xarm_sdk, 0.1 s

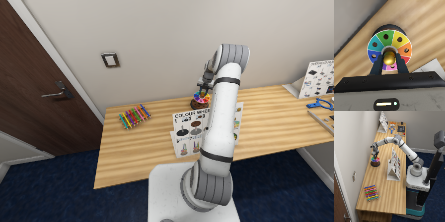R 667 -176 135, -1 1 -100, -47 -88 0, 31. Base. Camera -1 145 784, 62 -4 -78, -7 -100 0
arm.set_servo_cartesian([666.5, -176.4, 134.5, -179.8, 0.5, -28.2])
arm.set_gripper_position(239)
base.move(0.0, 0.0, 0.0)

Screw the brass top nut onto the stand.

arm.set_servo_cartesian([666.7, -176.4, 133.2, -179.8, 0.5, -39.7])
arm.set_gripper_position(171)
base.move(0.1, 0.0, 0.0)
